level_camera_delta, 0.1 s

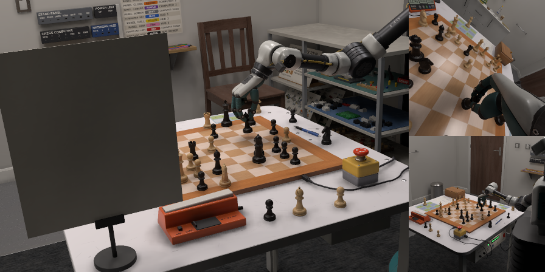R 103 504 1595, 1 100 0, -96 1 -29, 8, tips 15 36 124, 23 59 125, 6 59 125, -10 42 56, -22 42 51. Base. Camera 591, -2 33 94, 100 7 0

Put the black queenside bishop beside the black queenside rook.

R494505540500507500492t501510497i499494498m500494498r500500500l500500500 B500500500
